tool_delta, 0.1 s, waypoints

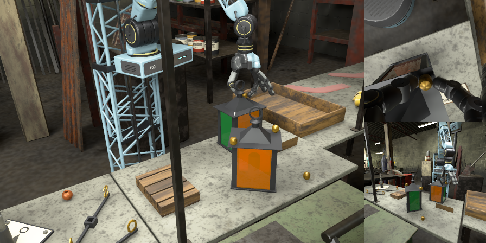R 232 508 1329, 0 100 0, 99 0 15, 23, tips 0 -24 175, 30 100 175, 0 22 177, -30 108 169. Base. Camera 1486, -3 42 90, 100 6 0

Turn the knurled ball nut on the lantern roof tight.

R500500500500500473499t500501501i500525481m500500501r500517488 B501500500
